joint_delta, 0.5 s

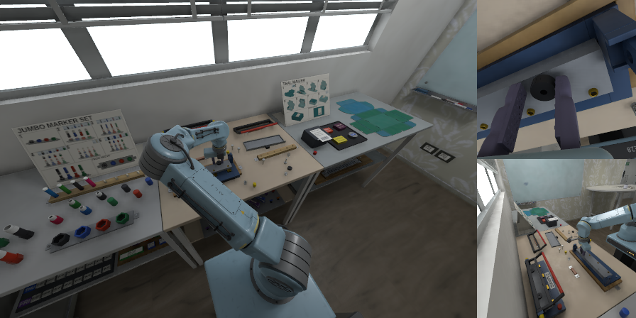R joints -41 60 -67 103 42 75 124, 577 9 63, 1 0 -100, -24 -97 -1, 31. Torso joints 531. Head -23 46. Camera 14 152 670, 64 -28 -72, -40 -92 0

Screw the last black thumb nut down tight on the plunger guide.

R516449512500441495412507 E500500
